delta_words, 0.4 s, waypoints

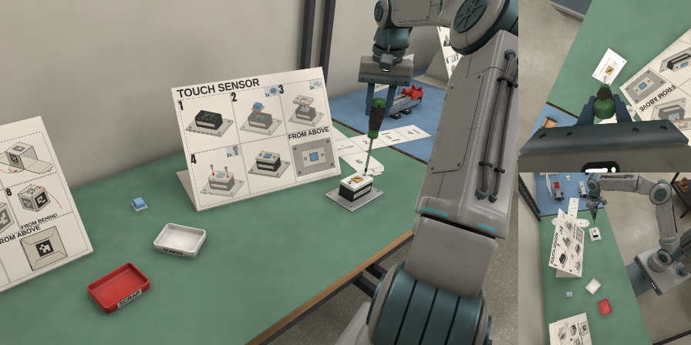R 286 402 901, 0 100 1, -97 0 23, 31. Base. Camera 636, 1 54 84, 100 -2 0

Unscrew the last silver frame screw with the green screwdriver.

R up 2 tipnear 1 cw 45 close 5 B500500500
